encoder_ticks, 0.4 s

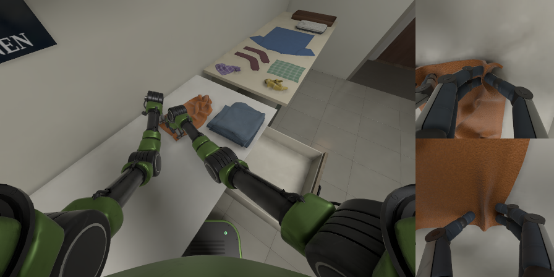R joints -35 47 45 12 -53 161, 656 201 818, 0 0 -100, -64 -76 0, 35, tips 0 -26 144, 12 26 145, -12 26 145. L joints 4 39 62 -22 -68 -145, 747 308 839, 0 0 -100, 80 60 0, 0, tips 0 8 141, 12 -9 144, -12 -10 145. Torso joints 557. Base. Head 0 55. Camera 107 2 1552, 57 0 -82, 0 -100 0
1652,2581,2557,2185,1444,3880,35,0,-26,144,12,26,145,-12,26,145,2096,2495,2756,1801,1279,394,0,0,8,141,12,-9,144,-12,-10,145,557,0,0,2048,2048,2673

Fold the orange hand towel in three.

1652,2580,2549,2186,1452,3877,5,0,-12,142,12,11,144,-12,12,144,2096,2494,2757,1801,1279,393,0,0,-13,129,12,9,136,-12,9,136,557,0,0,2048,2047,2673
